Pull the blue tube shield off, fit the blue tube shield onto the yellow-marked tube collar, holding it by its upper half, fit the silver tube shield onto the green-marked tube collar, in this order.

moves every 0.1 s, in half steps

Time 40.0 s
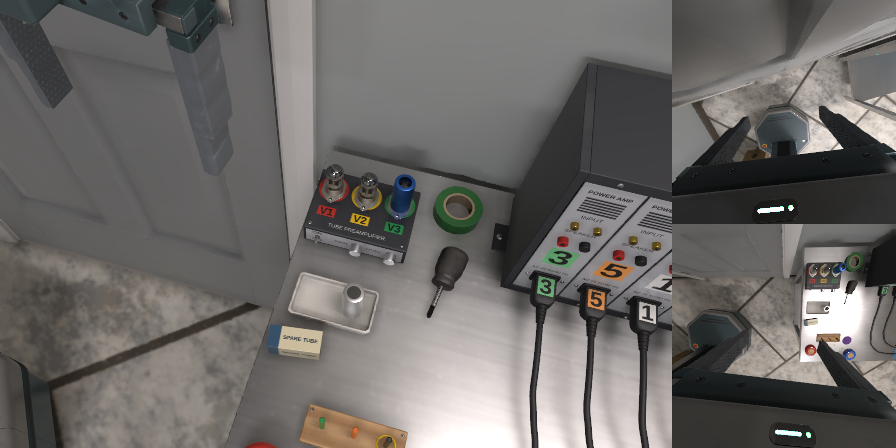C560 R466583318500600500591500459128e446467250 L360589394500600500591500459128e281545416

R497498497 L497498499
R499498498
R505500497501504497500
R521502497503508497500e505520491
R540506495506514493500e506536480
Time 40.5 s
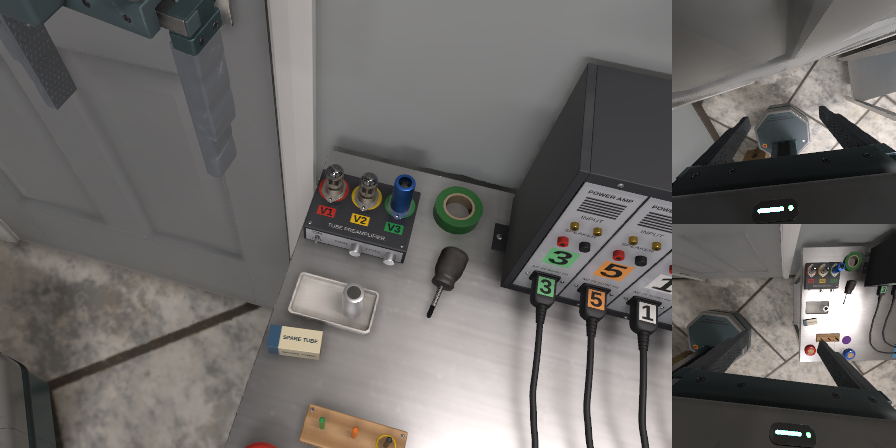C560 R467583318500600500590500457128e446468250 L360589394499600500591500459128e281545416

R558512493508522490500e508554470
R579520490509530487500e508564465
R593528486511536486500e510580465
R605538485512542483500e510594465
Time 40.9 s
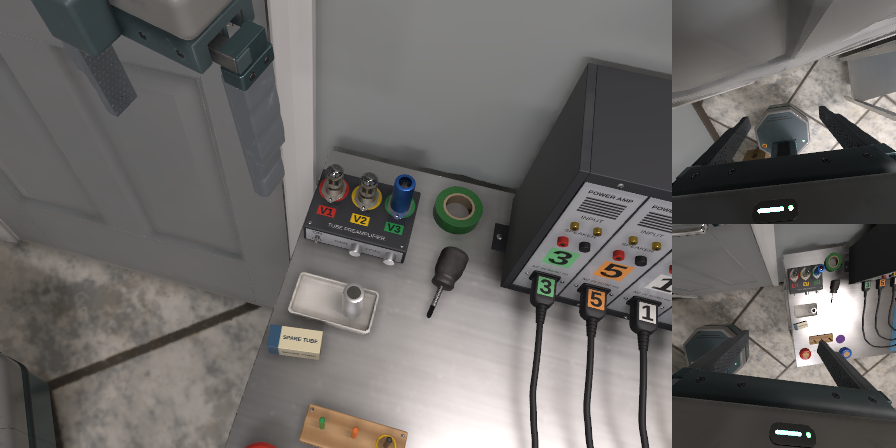C560 R476585317505600504585498448128e447476245 L360589394500600500591500459128e281545416

R611546484514546483500e509606467
R615558482513550481500e508624470
R614568485513554481500e509638481
R610580491513556481500e504646494
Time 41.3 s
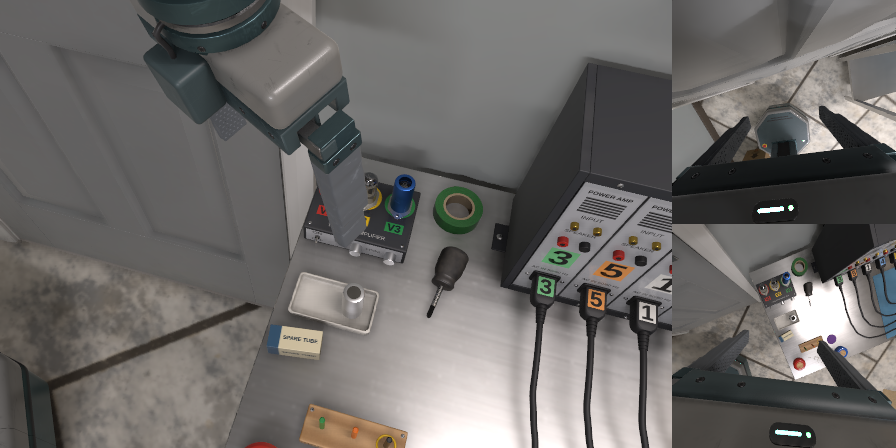C560 R493593315515599508570496428128e448492240 L360589394500600500591500459128e281545416

R603590499514556483500e507648515
R593596510512554483500
R581596522510554484500
R569596534509550485500e498642563
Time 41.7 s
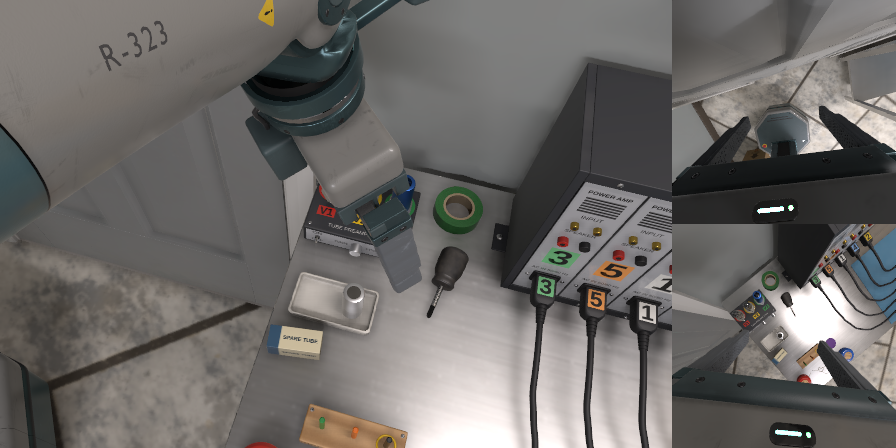C560 R511609315526596509542497409128e449514242 L360589394500600500591500459128e281545416

R557592547508548483500e498628578
R547584558506544484500e494614587
R535574567506538484500e493604596
R527562573504534485500e489590595
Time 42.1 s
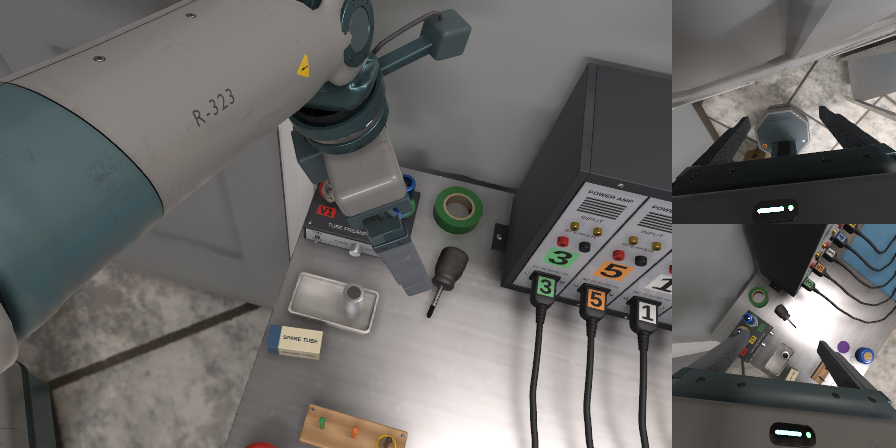C560 R520623323534594505519498402128e448532254 L360589394500600500591500459128e281545416

R521550574505528487500e489578595
R515536570505524487500e491562590
R510526564503520488500e491548581
R505516553501516488500e492536570
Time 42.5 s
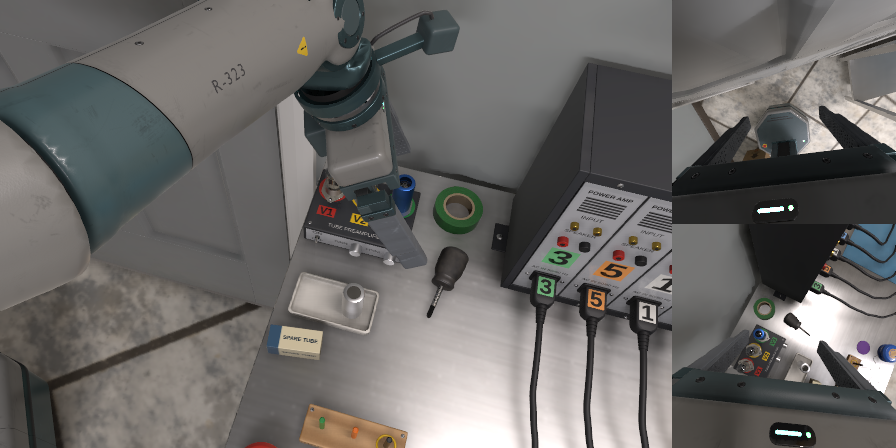C560 R523630334540592501505499400128e447542267 L360589394499600500591500459128e281545416

R503510540e493526556
R502504528502506495500
hold
hold
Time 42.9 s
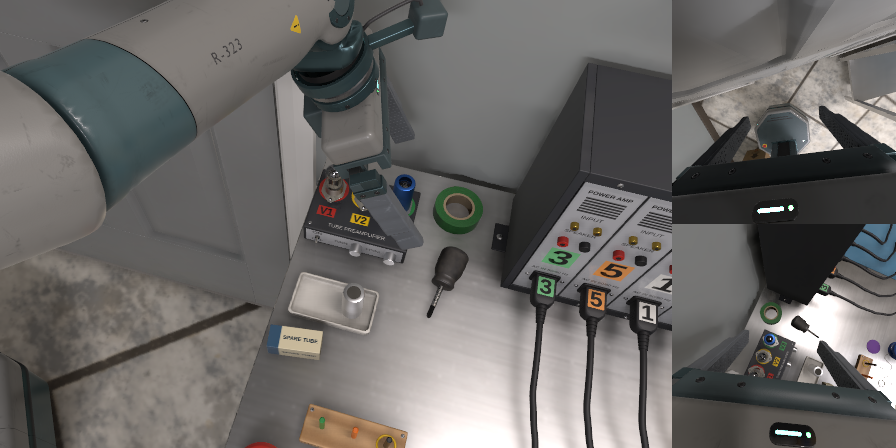C560 R524632339543590500500500400128e446545273 L360589394500600500591500459128e281545416

hold
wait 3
R495494498
R493492499
hold
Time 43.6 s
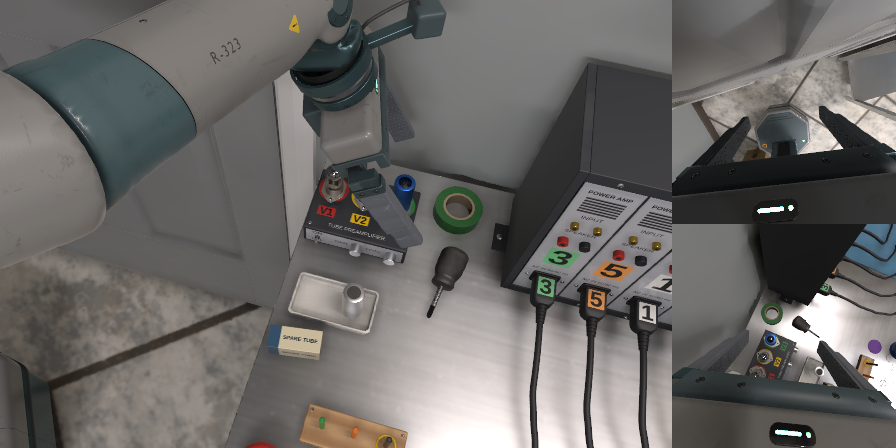C560 R524632339543590500500500400128e446545273 L360589394499600500591500459128e281545416

R495494498
hold
hold
R498502505499500498460
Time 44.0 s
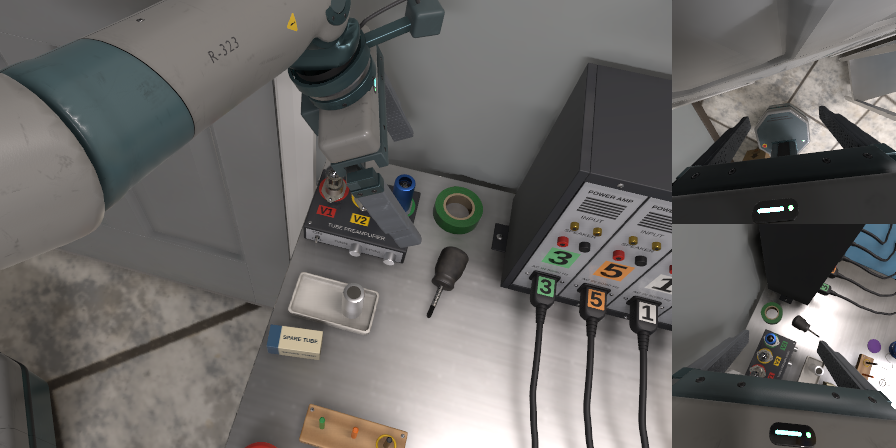C560 R523631339543590500500500400128e446544273 L360589394499600500591500459128e281545416

R499506512499500498460
R499512518500500500460
R500514520500500500460
R503514521500500500460
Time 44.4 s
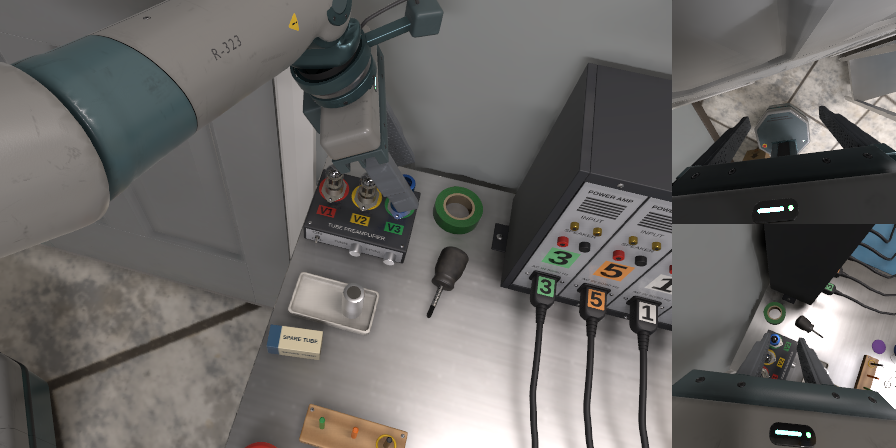C560 R524634342543590500500500400039e446546276 L360589394499600500591500459128e281545416

R503514521500500500484
R500514520
R499516518
R500522515
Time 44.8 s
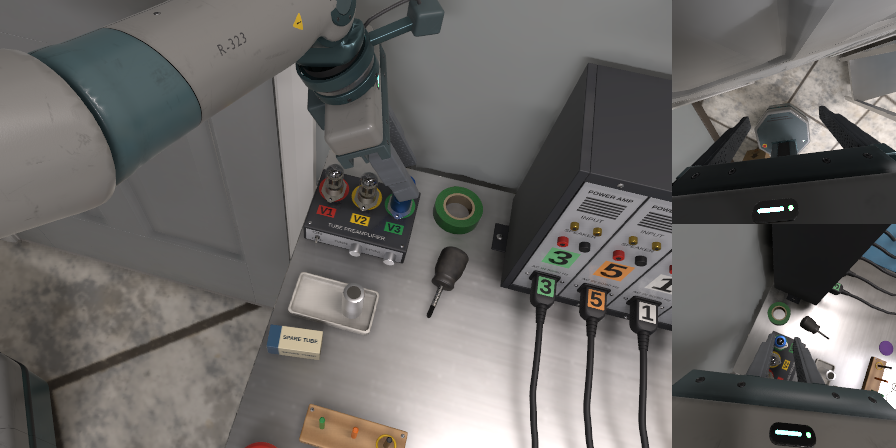C560 R524636345543590500500500400034e445548281 L360589394499600500591500459128e281545416

R501528511
R498532505
R496534502
R497524497
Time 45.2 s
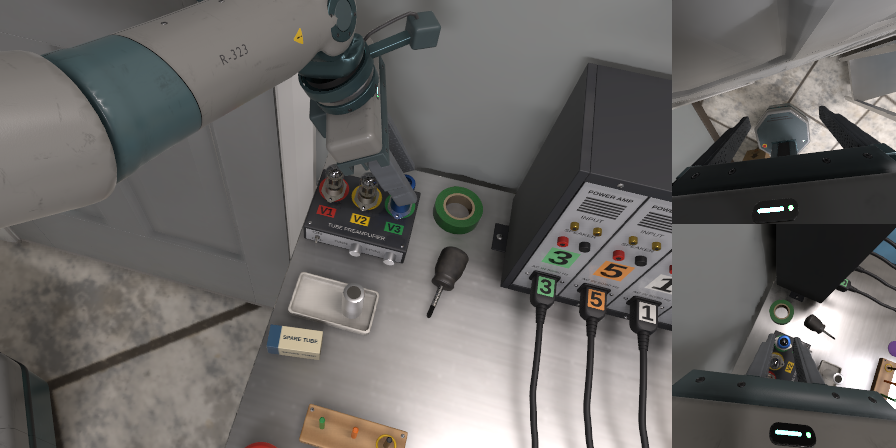C560 R525642346543590500500500400034e443551285 L360589394499600500591500459128e281545416

hold
hold
R496498500499500498466
hold
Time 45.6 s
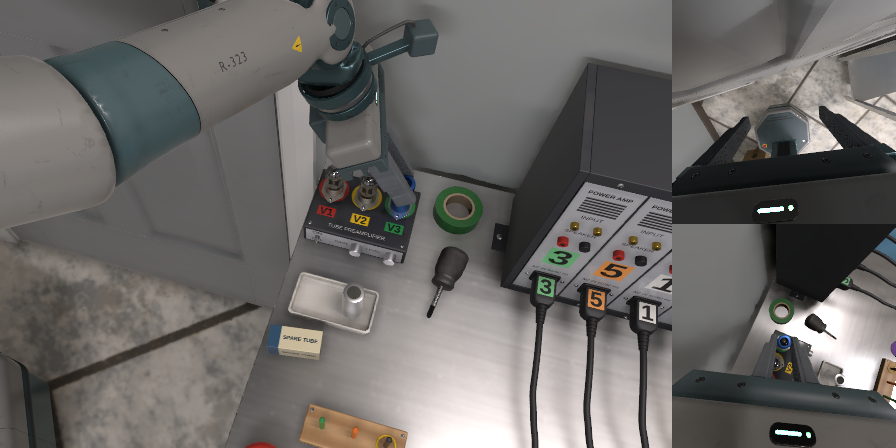C560 R525643346544590500500500400024e442552286 L360589394500600500591500459128e281545416

hold
hold
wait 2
R497496499502484499500
R497494499502468499500
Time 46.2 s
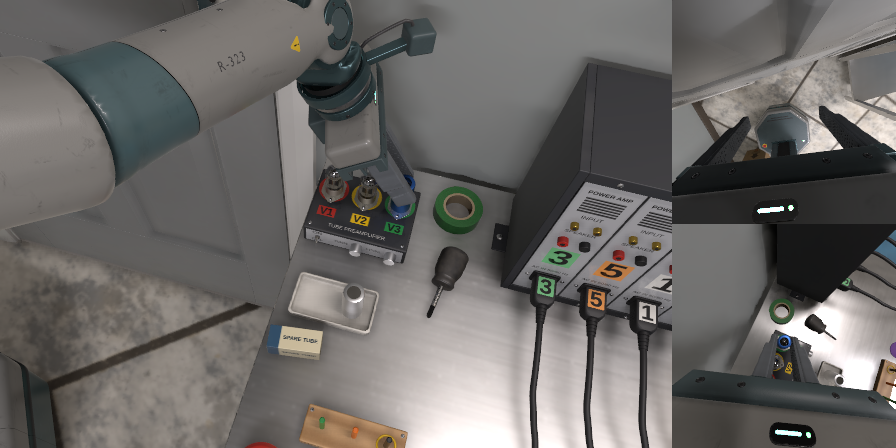C560 R525643346544590501503499400024e442552286 L360589394499600500591500459128e281545416

R497494499501454502500
R497492499501448502500
R497492499500446500500
R496490500499444498500
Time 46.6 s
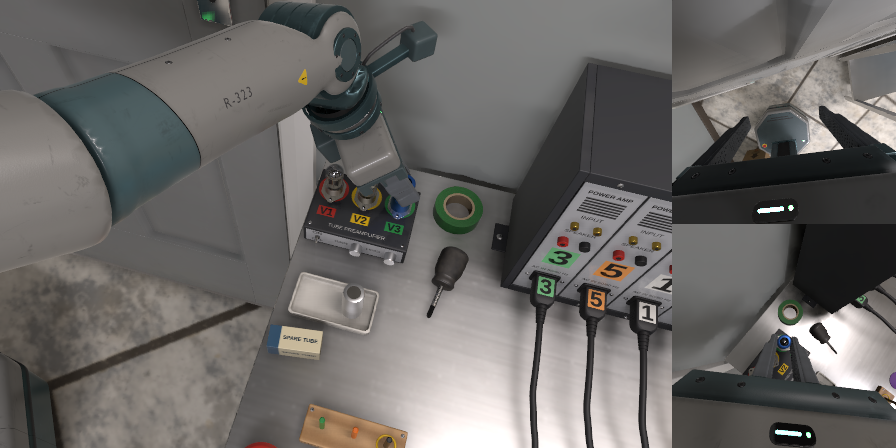C560 R525643346541590513529500404024e444551279 L360589394499600500591500459128e281545416

R496490500499444498500
R496488500500444500500
R497488497500446500500
R497488497500450500500
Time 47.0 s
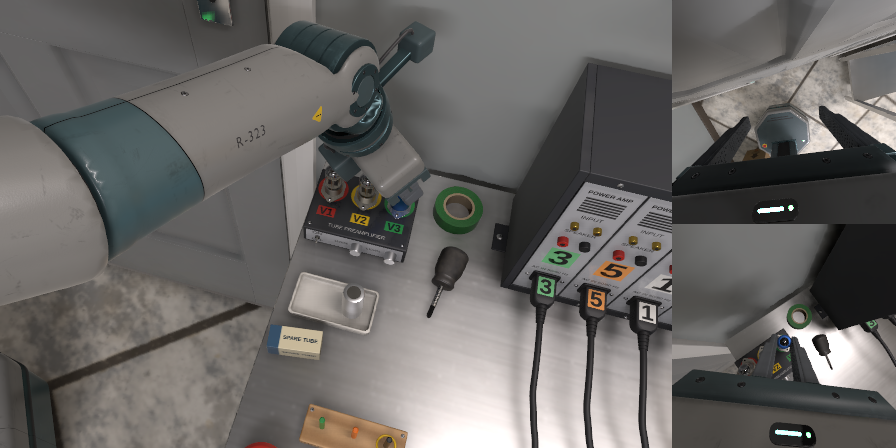C560 R525642347536590524556500417024e444549274 L360589394499600500591500459128e281545416

R497490497502478499500
R497490497500508500500
R497490499500534500500e501498517
R496488500499546498500
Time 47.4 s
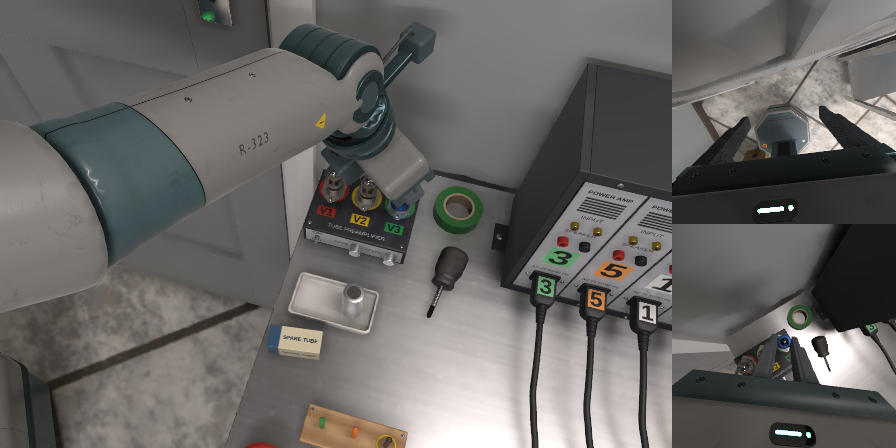C560 R525642346536590523554500416024e445548273 L360589394499600500591500459128e281545416

R497488499500552500500
R497490499502554499500
R497490497502554499500
R497490497502554499500
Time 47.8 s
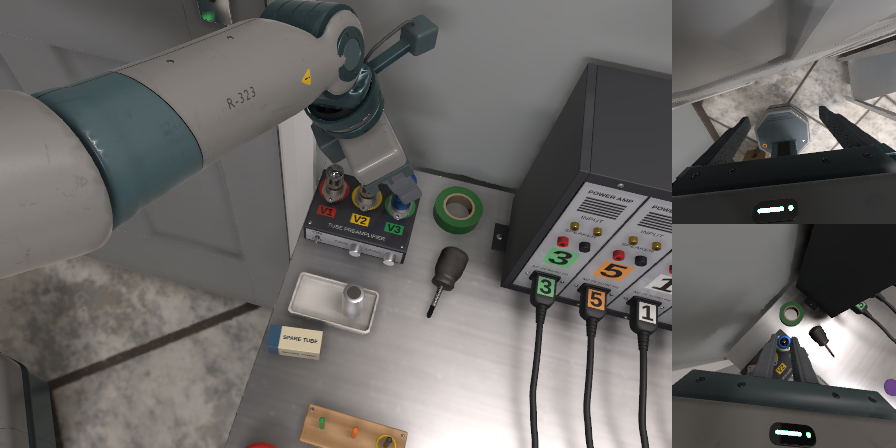C560 R525641346542590512529500404024e445548277 L360589394499600500591500459128e281545416

R495490498502552499500
R496490500500554500500
R496492500500554500500
R496492500500554500500
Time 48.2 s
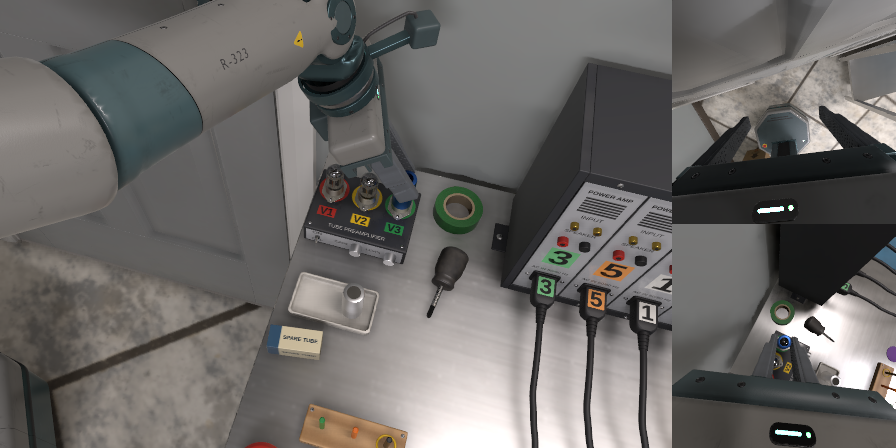C560 R525641346544590500500499400024e444550283 L360589394499600500591500459128e281545416

R496492500502552499500
R495492498502548499500
R495490498502522499500
R495490498500494500500
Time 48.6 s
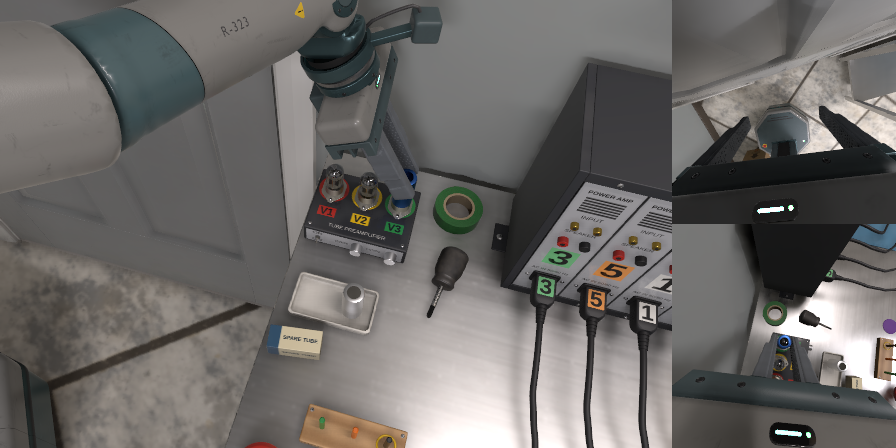C560 R525640346543590491479500402024e442552291 L360589394499600500591500459128e281545416

R495490498500468500500
R497490497500456500500
R497486497500452500500
R497482497500452500500
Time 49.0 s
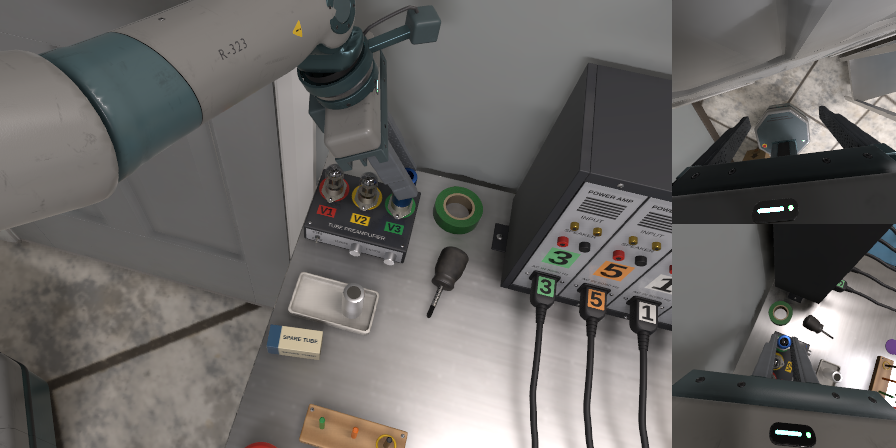C560 R525639346544590500501500400024e443551284 L360589394499600500591500459128e281545416

R496482500500464500500
Re505488487
hold
hold
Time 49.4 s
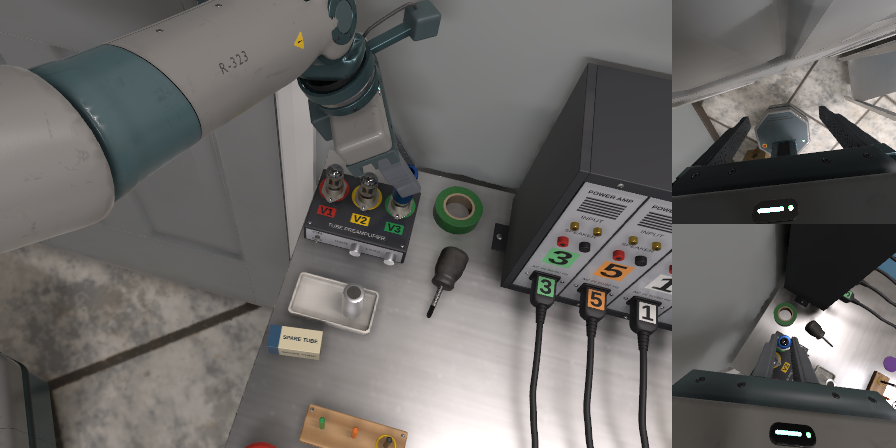C560 R525638346543590506513500401024e445549279 L360589394499600500591500459128e281545416

hold
hold
R495478498
R495458498
R491436500
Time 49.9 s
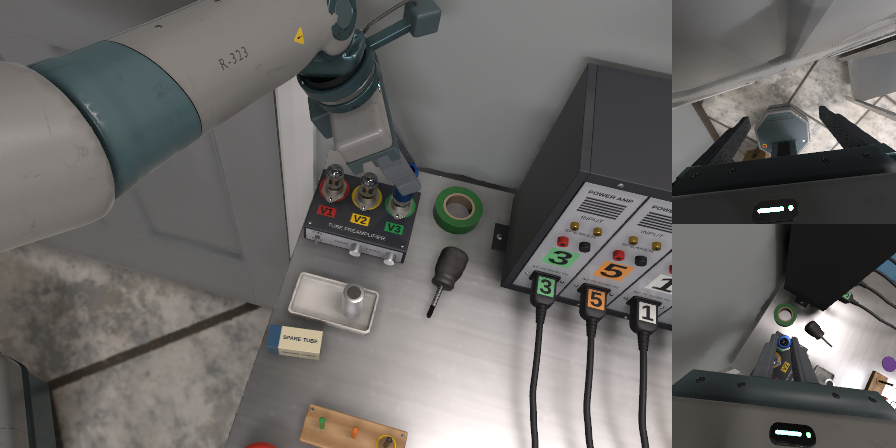C560 R525637346544590506513500401024e445547278 L360589394499600500591500459128e281545416

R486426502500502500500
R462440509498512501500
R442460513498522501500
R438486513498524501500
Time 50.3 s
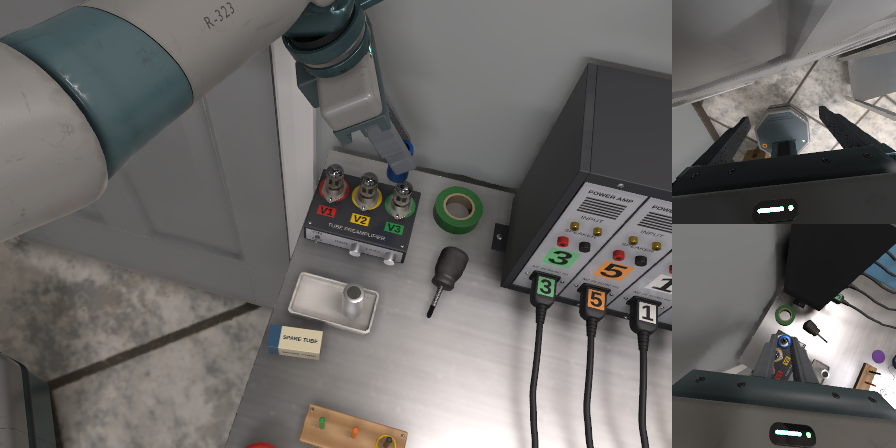C560 R521627347543590504509500400024e447544275 L360589394499600500591500459128e281545416

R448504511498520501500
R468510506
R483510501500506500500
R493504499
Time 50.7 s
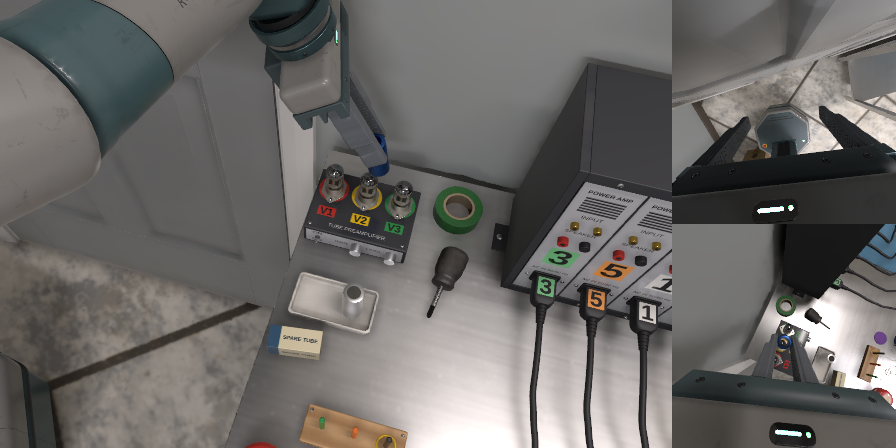C560 R515628349543590499500499400024e446546276 L360589394499600500591500459128e281545416

hold
hold
hold
R495502498500500513500
